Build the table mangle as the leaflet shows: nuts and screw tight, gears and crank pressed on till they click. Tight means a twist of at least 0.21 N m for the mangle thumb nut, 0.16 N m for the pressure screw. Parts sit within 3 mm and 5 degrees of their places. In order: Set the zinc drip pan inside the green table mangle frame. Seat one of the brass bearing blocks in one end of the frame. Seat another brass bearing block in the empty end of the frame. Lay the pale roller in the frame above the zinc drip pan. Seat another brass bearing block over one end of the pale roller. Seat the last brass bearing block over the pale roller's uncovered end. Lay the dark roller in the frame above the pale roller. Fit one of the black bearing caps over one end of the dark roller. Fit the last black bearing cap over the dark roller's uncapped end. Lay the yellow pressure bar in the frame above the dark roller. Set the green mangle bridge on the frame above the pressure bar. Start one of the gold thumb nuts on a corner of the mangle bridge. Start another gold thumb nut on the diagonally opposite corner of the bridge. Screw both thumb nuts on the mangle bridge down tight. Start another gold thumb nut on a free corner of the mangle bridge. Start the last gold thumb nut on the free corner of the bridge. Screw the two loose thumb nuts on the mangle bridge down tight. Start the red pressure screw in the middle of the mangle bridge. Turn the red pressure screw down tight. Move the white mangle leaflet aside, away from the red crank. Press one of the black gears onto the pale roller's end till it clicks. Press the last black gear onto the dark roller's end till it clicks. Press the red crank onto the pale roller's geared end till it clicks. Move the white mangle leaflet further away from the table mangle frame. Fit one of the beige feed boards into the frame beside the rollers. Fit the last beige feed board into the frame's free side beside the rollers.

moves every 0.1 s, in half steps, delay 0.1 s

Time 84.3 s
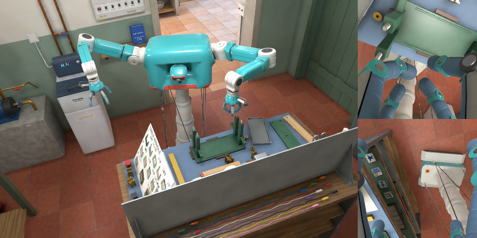C542 R364736574500600500567500574126t500427623i572500623m500572623r428500623e342678644 L552744534500600500493500400043t500526621i515500620m500470623r484500619e607693584

hold
hold
hold
L510498503500480500500t500501500i502500500m500499500r498500500
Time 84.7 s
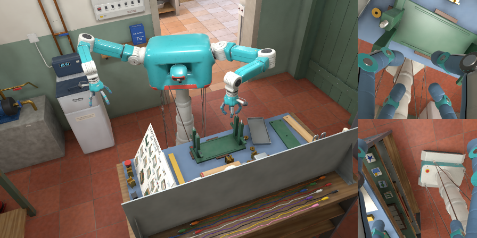C542 R364736574500600500567500574126t500427623i572500623m500572623r428500623e342678644 L552745534500600500495500400045t500529623i529500623m500470623r472500623e606694583

L522500507500458500500t500510500i510500500m500490500r489500500
L534502512500438500500t500518500i518500500m500482500r481500500
L541502513500422500500t500525500i525500500m500475500r475500500
L543502515500414500500t500526500i528500500m500472500r472500500
